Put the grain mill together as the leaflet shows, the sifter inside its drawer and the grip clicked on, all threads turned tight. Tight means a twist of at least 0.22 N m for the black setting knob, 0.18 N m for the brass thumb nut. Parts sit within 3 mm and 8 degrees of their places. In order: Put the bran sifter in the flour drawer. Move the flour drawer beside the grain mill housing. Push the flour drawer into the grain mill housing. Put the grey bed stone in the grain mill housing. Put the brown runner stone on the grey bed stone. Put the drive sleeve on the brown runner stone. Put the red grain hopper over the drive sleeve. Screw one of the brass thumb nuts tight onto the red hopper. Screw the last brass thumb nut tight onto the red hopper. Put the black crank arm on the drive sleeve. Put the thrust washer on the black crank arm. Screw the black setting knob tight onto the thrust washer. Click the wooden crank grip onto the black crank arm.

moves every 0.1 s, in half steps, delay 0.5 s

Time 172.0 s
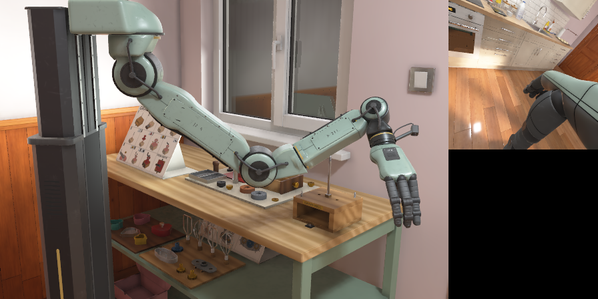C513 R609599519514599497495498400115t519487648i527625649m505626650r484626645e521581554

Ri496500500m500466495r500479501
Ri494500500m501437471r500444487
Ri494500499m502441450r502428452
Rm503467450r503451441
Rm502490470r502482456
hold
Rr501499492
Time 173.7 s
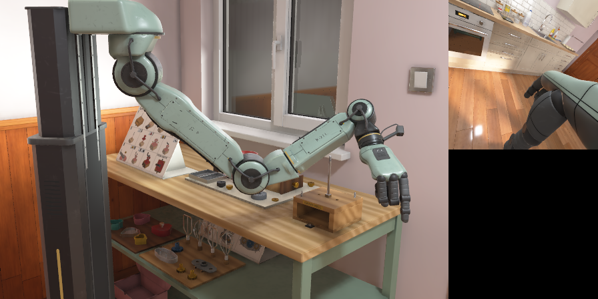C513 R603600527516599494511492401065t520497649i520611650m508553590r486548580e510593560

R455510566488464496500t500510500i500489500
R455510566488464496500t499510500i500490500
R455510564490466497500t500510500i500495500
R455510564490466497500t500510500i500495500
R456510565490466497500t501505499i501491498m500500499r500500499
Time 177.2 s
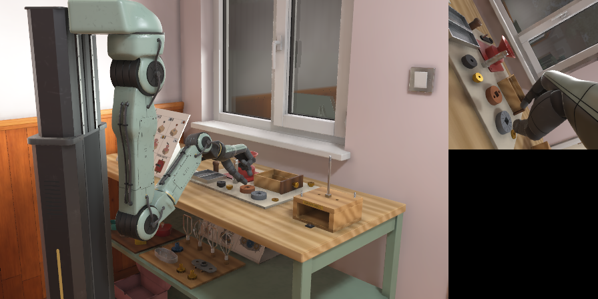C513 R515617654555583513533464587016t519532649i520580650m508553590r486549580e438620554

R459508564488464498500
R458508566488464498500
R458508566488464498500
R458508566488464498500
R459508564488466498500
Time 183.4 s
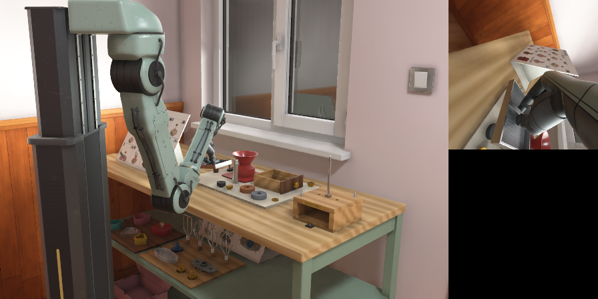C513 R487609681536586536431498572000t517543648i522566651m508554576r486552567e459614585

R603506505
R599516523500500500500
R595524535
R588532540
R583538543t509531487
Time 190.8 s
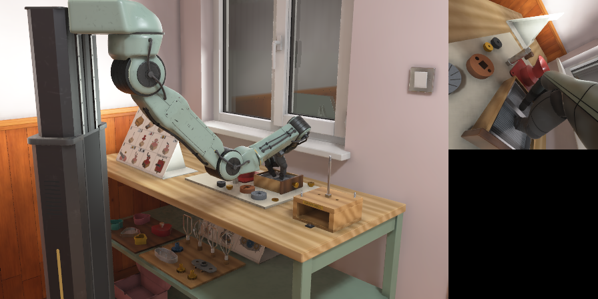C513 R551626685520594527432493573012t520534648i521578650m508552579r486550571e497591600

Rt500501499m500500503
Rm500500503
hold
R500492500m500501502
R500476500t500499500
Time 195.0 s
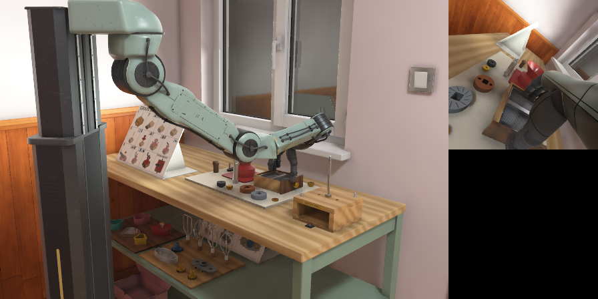C513 R554621676489598514439482577093t519500649i527613650m505612650r484613645e511577602

hold
hold
Rt500502500i500497500m500496500r500496500
Rt500503500i500495500m500495500r500495500
Rt500503500m500495500r500495500
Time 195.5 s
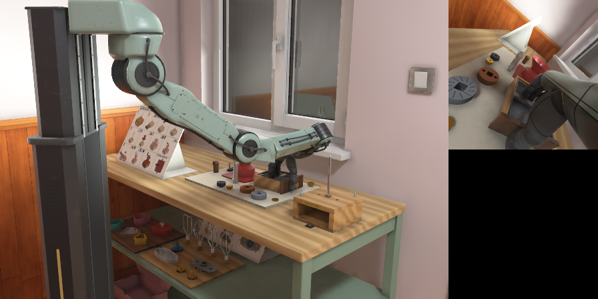C513 R554629676489598514439482577093t519500649i527613650m505612650r484613645e511577602

Rt500503500i500495500m500495500r500495500
Rt500503500i500495500m500495500r500495500
Rt500503500i500495500m500495500r499500500
R501500498t500503500i501495500m500495500r500501500
Rt500498500i501495500m499500500r500501500
Ri500495500
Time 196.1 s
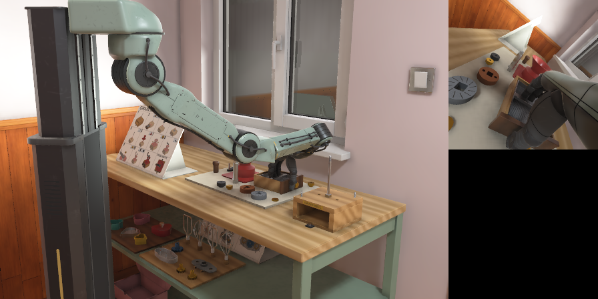C513 R554629676489598514439482577084t519503649i527607650m505606650r484608645e511577602

Rt500507500i500497500m500498500r500499500
Rt501521499i499490499m500494499r500497500
Rt502534497i499483499m501490499r500495500
Rt502536496i499480498m500488499r500494500
Rt503537495i500478497m500486498
Ri500478497
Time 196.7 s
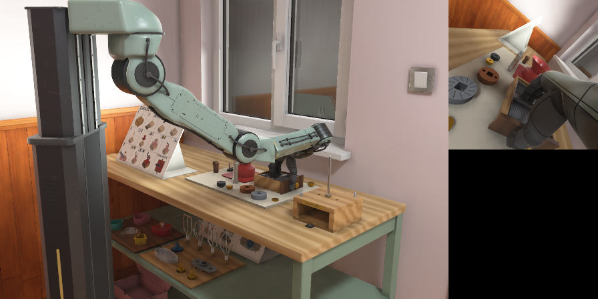C513 R554629676489598514439482577078t519505649i527600650m505604650r484607645e511577602

Rr500495500
Rr500495500
hold
Rt502537495
hold
hold
hold
hold
hold
hold
hold
hold
hold
hold
hold
hold
hold
hold
hold
hold
hold
hold
hold
hold
hold
hold
hold
Rr501495500
hold
hold
Rm500488499r500495500
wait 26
R498482499
R494464495499502502500
R484454482501508506500
R469458468501512508500
R463462460501514508500t500537495
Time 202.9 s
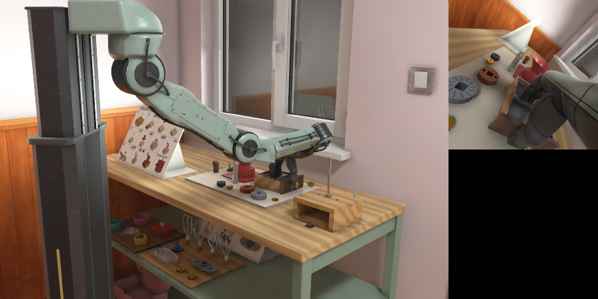C513 R554629676489598514439482577074t519507649i527599650m505602650r484605645e511577602

R459466455501516508500
R458470454503518510500
R457474448503520510500
R453478440503522510500
R450482435501524508500m501488498
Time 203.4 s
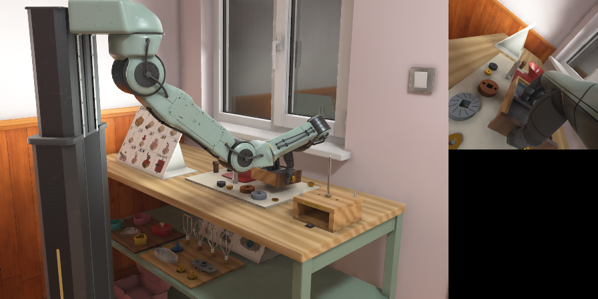C513 R549618670486598515446480582074t520507649i527599650m505602650r484604645e505587596

R449488429501528508500
R449492423502530507500
R450496419501530506500
R452500416499532504500t499538495
R456504414498532503500
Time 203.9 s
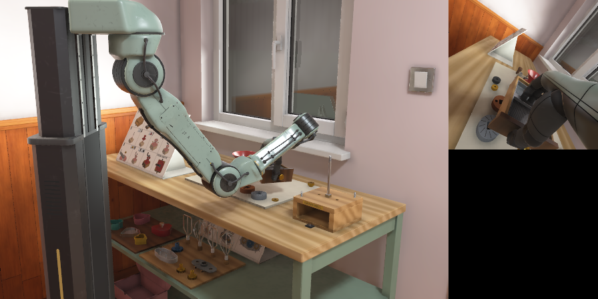C513 R536612654483597520466476591074t520507649i527599650m505602650r484604645e492602583

R459508414499530502500
R462508413499530502500
R466508411497530500500
R473508409496530499500
R477510410494530498500
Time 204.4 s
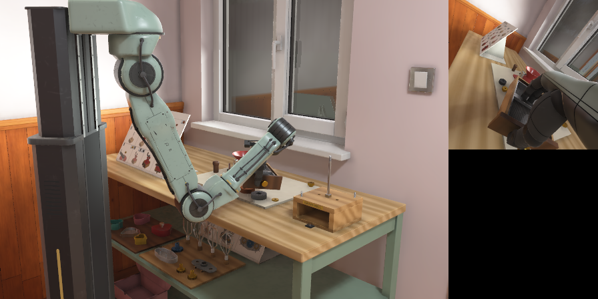C513 R522611629487596525499474597074t520507649i527599650m505602650r484605645e471615567

R481508408495530496500
R488506406495528496500
R498506406492528497500
R509506408491530495500
R523504413491532495500
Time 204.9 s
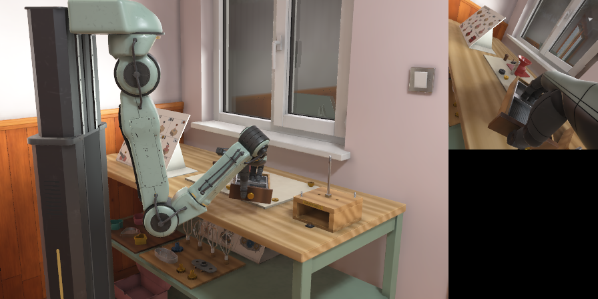C513 R515614607495596526525476594074t520507649i527599650m505602650r484605645e448620558

R535506423491534495500
R550510440491536495500
R561516459492536497500
R569522481494536498500
R571528498496536499500
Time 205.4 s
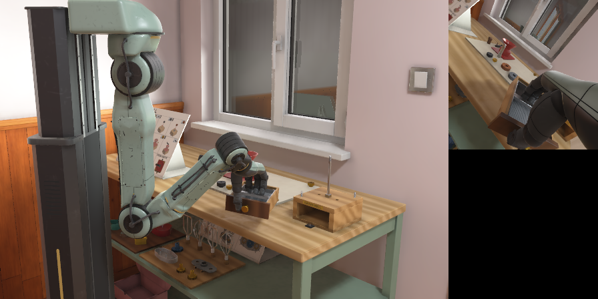C513 R516615582506597521550478584074t520507649i527599650m505602650r484605645e437620558

R564532510497532500500
R554532515498528499500
R542530515498518496500
R526526513498508496500
R512514507
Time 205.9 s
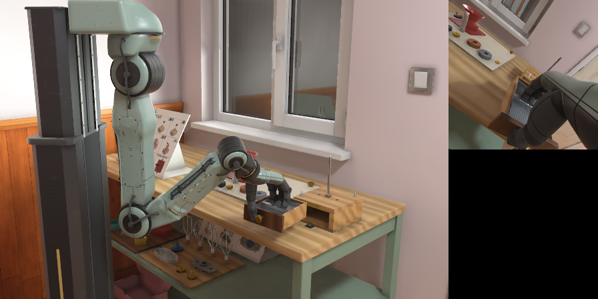C513 R532620573513598513575482563074t520507649i527599650m505602650r484605645e438620558

hold
R503498500501500498500
hold
R500498500m500488498r501495500
hold
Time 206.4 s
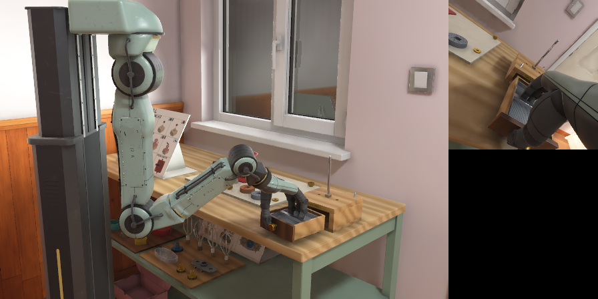C513 R542628576514599510584483552074t520507649i527599650m505602650r484605645e437620558

hold
hold
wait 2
Rr500495500
hold
hold
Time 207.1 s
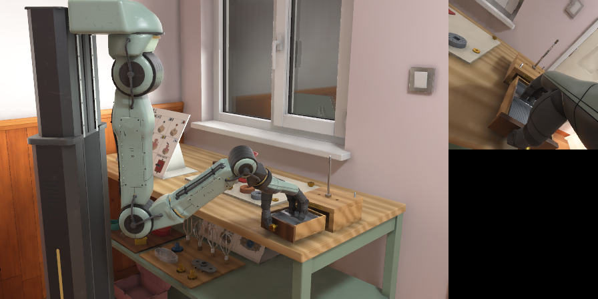C513 R542628576515598510584482552074t520507649i527599650m505602650r484604645e437620558

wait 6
R502498501498500499500
R503500505497500498500
R507500508497500495500
R507500508
R507498508498498499500
R507498508
R505498509
R503498510
R503498510
R505498507500498497500
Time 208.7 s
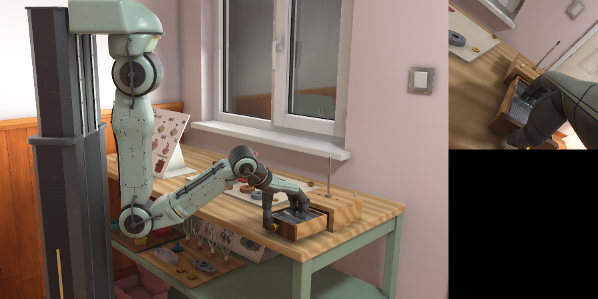C513 R543628578516598508583482552074t520507649i527599650m505602650r484604645e437620557

R509498505500496497500
R510498503500496500500
R509498502500496500500t499538495
R509500502502496497500
R508502503
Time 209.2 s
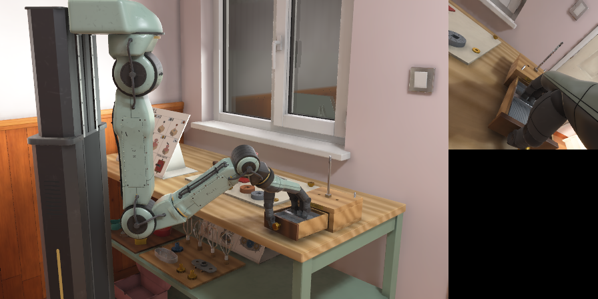C513 R545628580517598507583482553074t520507649i527599650m505602650r484604645e438620557

R508502503504498495500
R508502503504498495500
R508502503504498495500
R508500503504498495500
R508502503504498495500
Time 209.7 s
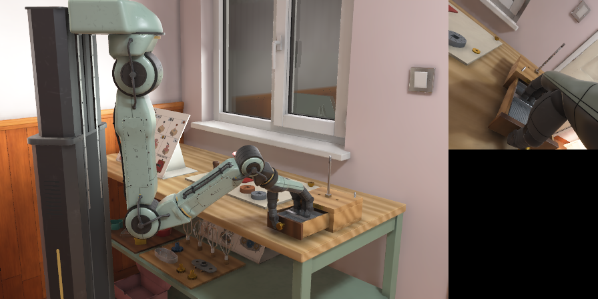C513 R548629581517598509581481556074t519507649i527599650m505602650r484605645e441620557

R506502502
hold
R502498501
hold
hold
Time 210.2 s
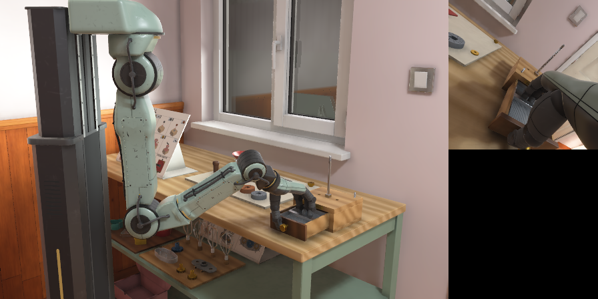C513 R550630583521597513579476557074t519507649i527599650m505602650r484605645e441620557

hold
hold
Rt500538495
hold
hold
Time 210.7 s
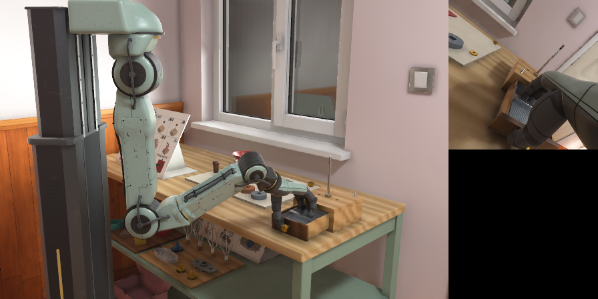C513 R551630583521597513578475557074t519507649i527599650m505602650r484605645e441620557

Rr500495500
hold
Rt500529497i500484498m500491498r500496500
Rt500510500i500495500m500497500r500499500
Rt500499500i500501500m500501500r500501500
hold
Ri500501500m500501500r500501500
Rt500501500i500501500m500501500r500502500
Rt500498500i500503500m500503500r500504500
Rt500494500i500509500m500507500r500507500
Rt500491500i500511500m500509500r500507500
Rt500495500r500504500
R500498497500498500500t501500500r500501500
R499482489497490508500t500503500
R496468479494482513500t500502500
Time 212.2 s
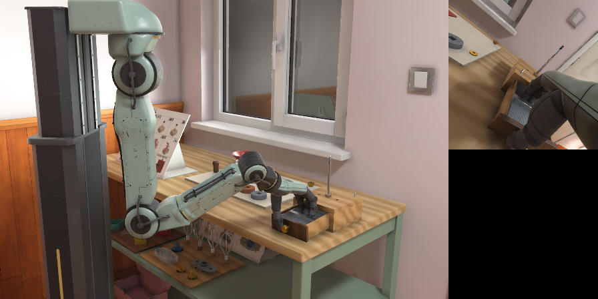C513 R551630583521597513578475557081t519504649i527603650m505605650r484608646e441620557

R486476469496486512500
R472492465
R465504467500498503500
R467512471
R486520486
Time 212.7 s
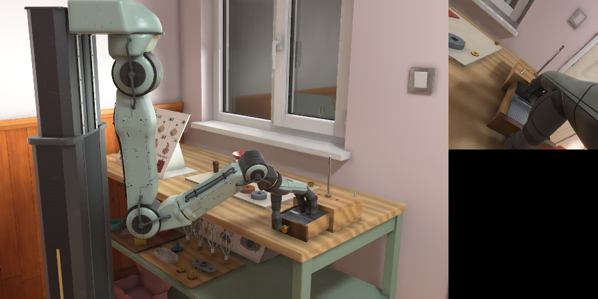C513 R550626581516598512575480563094t520499649i527612650m505613650r484614646e448620557

R504524501
R511518509
R513504510
R508498506
Rm501500500
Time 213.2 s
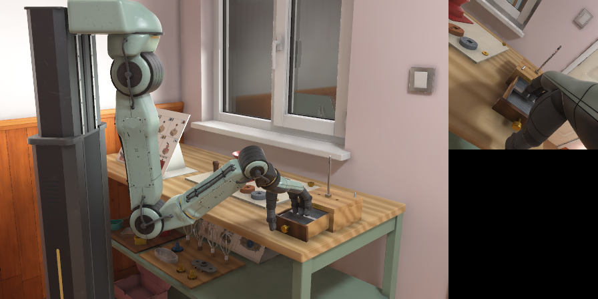C513 R543627573513598513574482565094t519499649i527613650m505613650r484614646e444620557

hold
hold
R492480488
R481464472
R467470461
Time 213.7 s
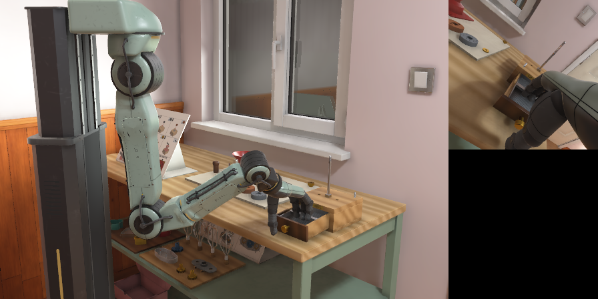C513 R545630575513598512574482565094t519499649i527613650m505613650r484614646e445620557

R455486454
R449498455
R451510459
R470526474
R491534493
R506524505
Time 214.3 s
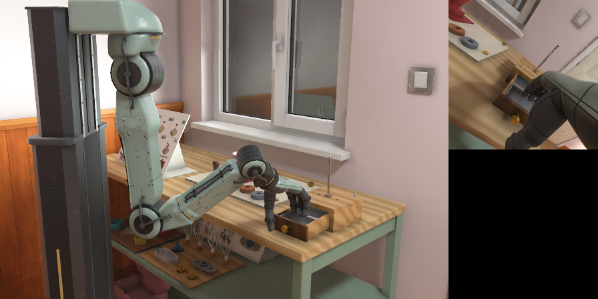C513 R538624567513598512574482565094t519499649i527613650m506613650r484614646e443620557

R513508510
R517498514
R521498519
R527498524
R530498526m499501500
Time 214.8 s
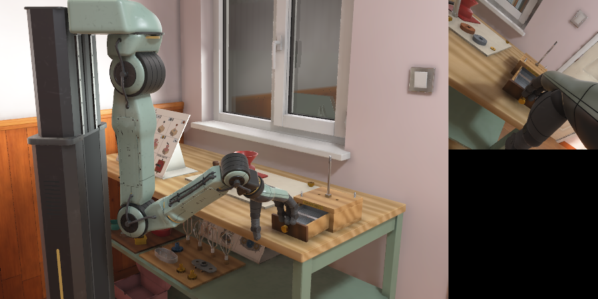C513 R532629561513598513574482565094t519499649i527613650m506613650r484614646e436620559

R530496526
R530498529m500505500
R535500530
R535500530m500505500
R530498526
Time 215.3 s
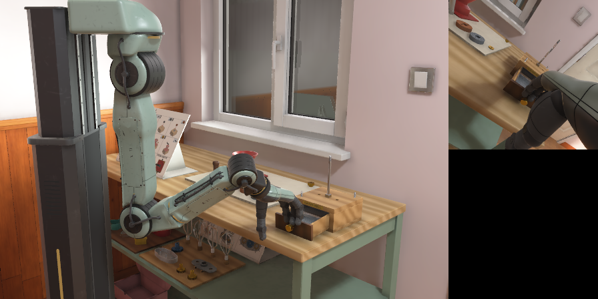C513 R538629566513598512574483565092t519499649i527611650m505609650r484614646e441620557

R527498524
R524498521
R525500520m500500499
R522500517
R514500514m501500500
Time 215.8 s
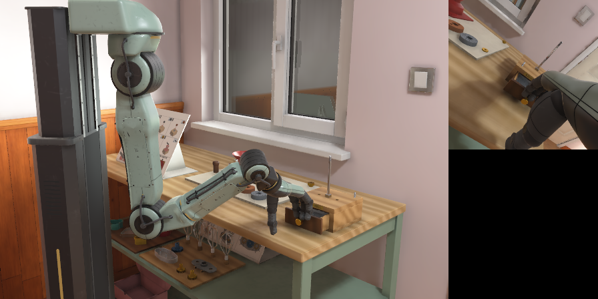C513 R546628574513598512574483565095t519499649i527612650m505615650r484613646e447620556

R511500509m501500500
R509500507m501500500
hold
hold
Rm500505500
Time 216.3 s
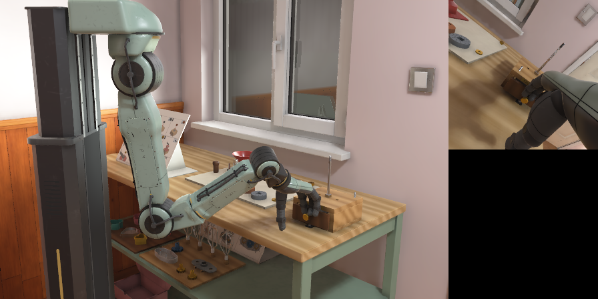C513 R553628580512598512574483565094t519499649i527612650m505614649r484613646e452619556

hold
R502498501m500506500
R492482494m500507500
R483462486
R475448480m500501500
R473446476m500497500
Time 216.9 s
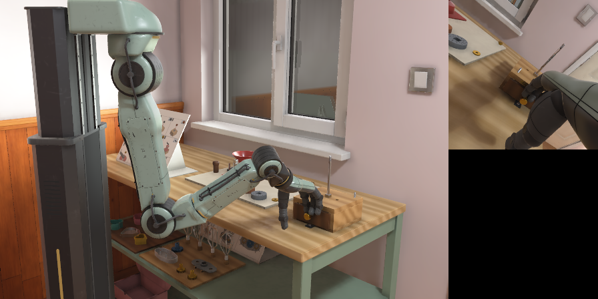C513 R554627580513598513574482565092t519499649i527612650m506609650r484613646e453619556

R484464485
hold
R500500500
hold
hold
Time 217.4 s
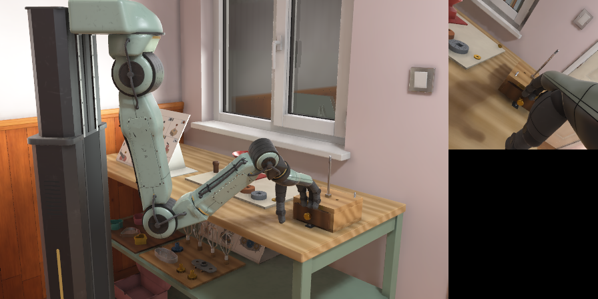C513 R550619577513598512574482565095t519499649i527612650m506616650r484613646e455619555

Rt500499500i499502500m500493499r500498500
Rt500495500i496506500m500469490r500480497
Rt500491499i494510499m501451470r501447477
Rt500490499i494509499m502453454r502441448
Rt500493499i496505499m502473454r502463442
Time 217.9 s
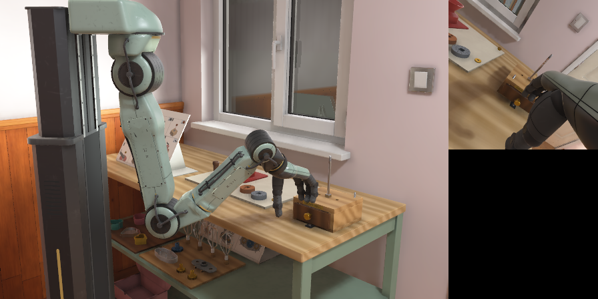C513 R548616576513598512574482565094t519499649i527612650m506613650r484613646e456619555

Ri498502499m501490472r502488465
Rm501498489
Rm500500497r500500495
hold
Rm500500499
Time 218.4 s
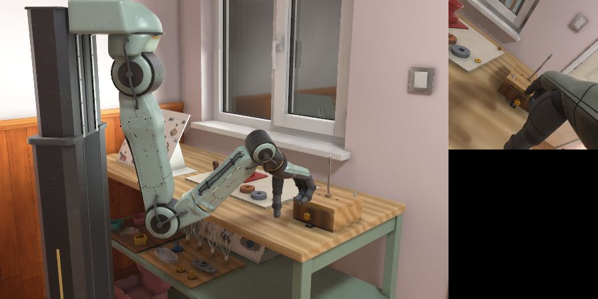C513 R548616576513598512574482565083t519489648i521624649m507557609r485552606e456619555

hold
R500500503t500505501i499493502
R497494523503504502500t500509501i499489502
R494486546511510506500t500511501i500487501
R488484570517516508500t500511500i500489500
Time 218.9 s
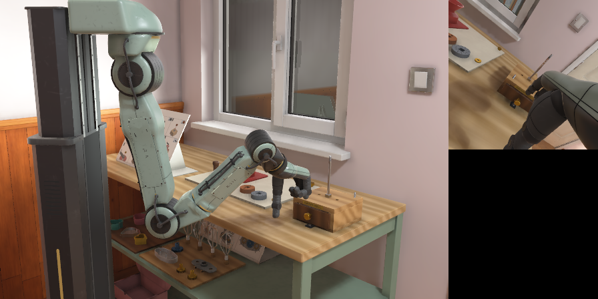C513 R548616576513598512574482565082t519487648i520625648m508553590r486548580e456619555

R483486586520520511500t500510500i500491500
R479490593520522513500t500504500i500496500
R478496595520524513500t500504500i500497500
R478506595520524513500t500506500i500495500m500500499r500500499
R478512595520524513500t500500499i500499500m500500499
R478520592519524515500t500500499
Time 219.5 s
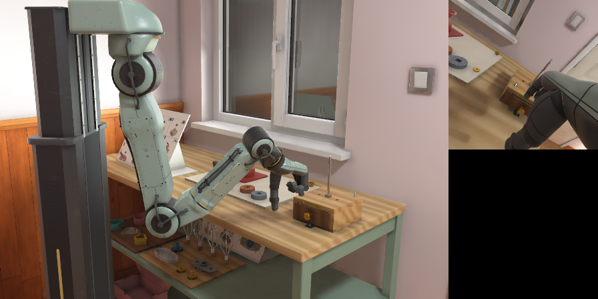C513 R546613591508597521582481554058t519503649i519607650m508553590r486548580e454619557

R479526591519526515500t500499500m500500501
R479530591519526515500
R477532587518524517500
R477532577514522514500
R479528565513520510500
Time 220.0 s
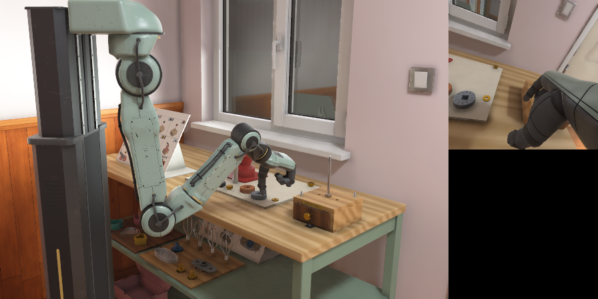C513 R540614615502593535593486533051t520507648i519603650m508553589r486548580e448620560

R481522549512516507500
R486514537509510505500
R492508519505506504500
R498502506
hold
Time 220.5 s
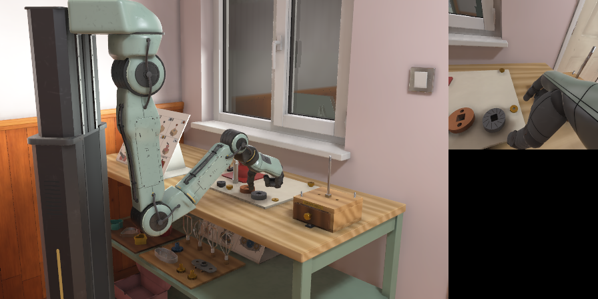C513 R533622639498587549600497509052t520507649i519604650m508553590r486548579e445620560

hold
R500520513t500504500i500497500
R500540526t500506500i500495500
R499542527
R499534520t500505500i500495500
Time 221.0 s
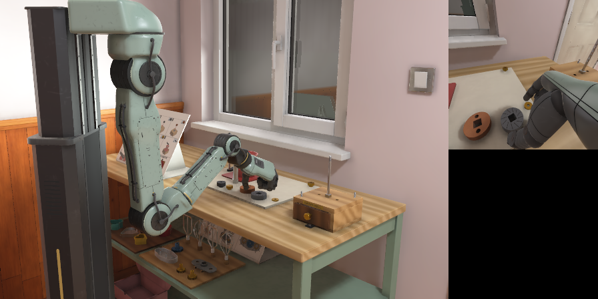C513 R530624645499585553600500502052t520507649i519604650m508553590r486548579e444620561

R500518510t500505500i500495500
Ri500495500
R500500500t500504500i500495500
Rt500504500i500495500
Rt500504500i500495500
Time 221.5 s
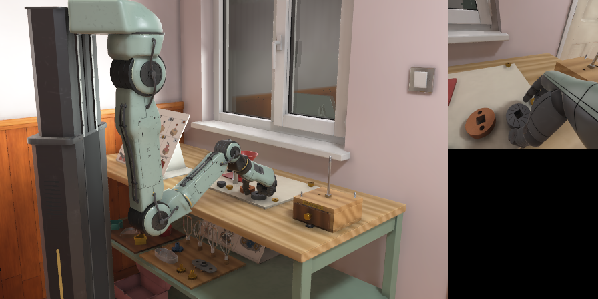C513 R530633651499585553600500502043t520513649i519599650m508553590r486548579e444620560

Rt500499500i500499500
Rt500506499i501492499m500500498r500500499
Rt501514498i502485498m500499496r500500496
Rt501519497i502481496
Ri502482497m500500496r500500496
Rt501520497i502480496m500500496r500500497
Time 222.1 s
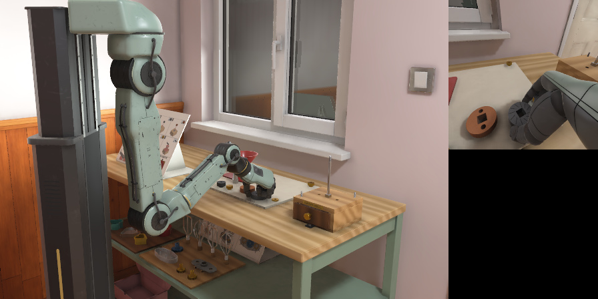C513 R530633651499585553600500502035t520518649i519592650m508553590r486548579e444620560

Rm500500496r500500497
R500496500m500500496r500501497
R501480498
R504458495m500500496r500501497
R512436484502502501500
R525420472502502504500m500501497r500501497
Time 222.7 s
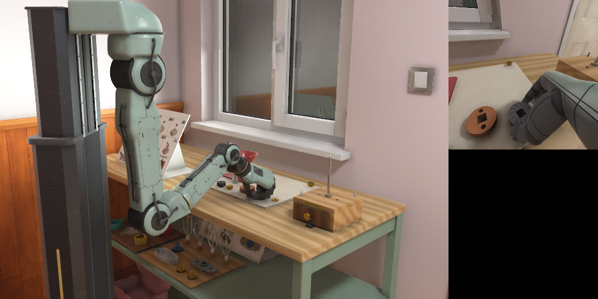C513 R530633651499585553600500502032t519519648i519590650m508552583r486548573e444620560

R537414463502502504500
R545414459503504502500
R552418454502504501500m500501499r500502499
R557422451498504499500
R560428450
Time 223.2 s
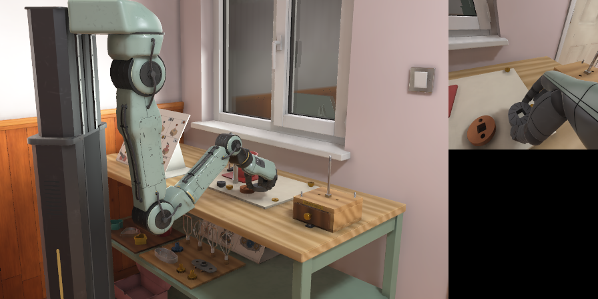C513 R533620648499584554600501501032t519519648i519590650m508552577r486550569e449619564

R562432447498504499500
R566438445497504498500
R568440444497504498500
R569444442497504498500
R570448441497506498500
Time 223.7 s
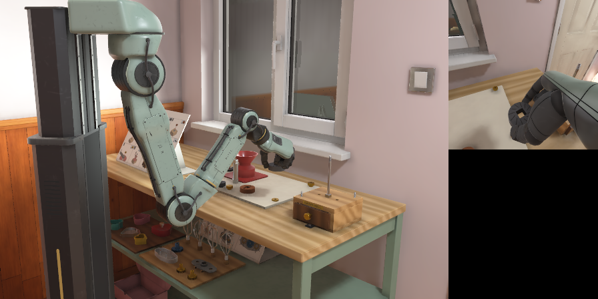C513 R548598635500583555600502497033t519520648i519590650m508554576r486552567e466616572

R570452438498506499500
R568456437498506499500
R561470439500510500500
R552486447500510500500
R533510465500508500500
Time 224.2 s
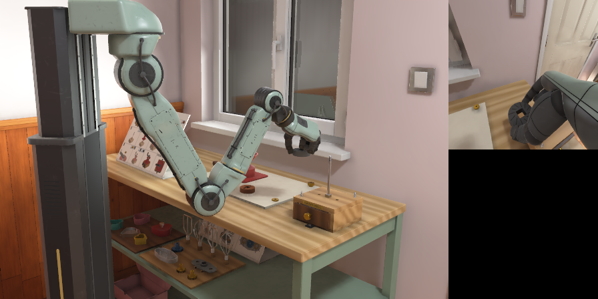C513 R567583620504585553600500493033t519520648i519590650m508554576r486552567e488607572

R514524483501506498500
R502520497
R500506500
R500502500500502500500
R500500500
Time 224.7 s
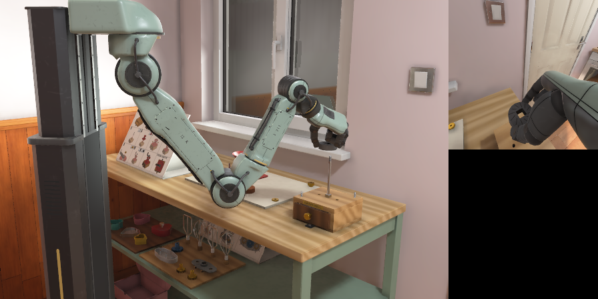C513 R583578605507585553599500486033t519520648i519590650m508554576r486552567e499601567

hold
hold
hold
R497526500
R497556500t503521497i503481497
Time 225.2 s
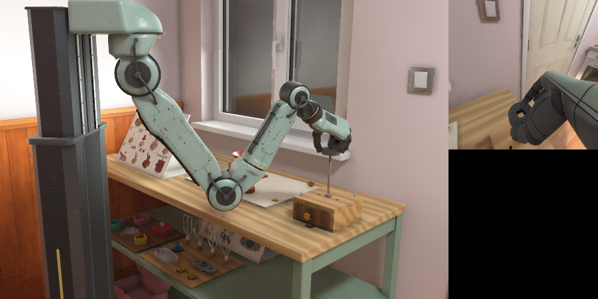C513 R583580605508584553599500484033t519520648i519590650m508554576r486552567e497603566

R499574502
R500578500
R498582499
R498582499
R500576500
R500566500
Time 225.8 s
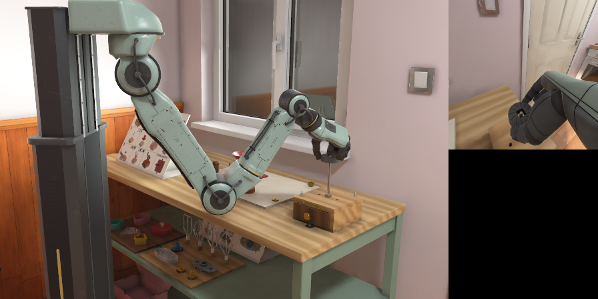C513 R583592605508584553599500485033t520520649i519591650m508554576r486552567e490607565

R498550499
R498534499
R500516500
hold
hold
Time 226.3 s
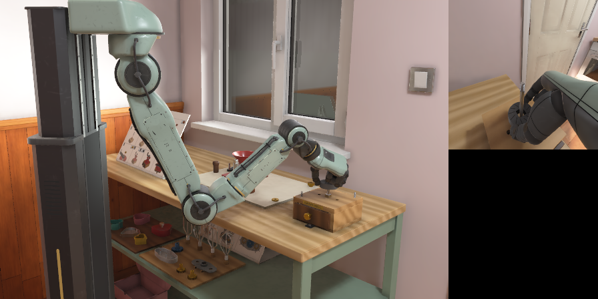C513 R583611605508584553599500485033t520520649i519591650m508554576r486552567e477613563

hold
Rt501510499i501490499
Rt500499500i500499500
Ri500501500
hold
Rt501500500i500501500
Rt500499500
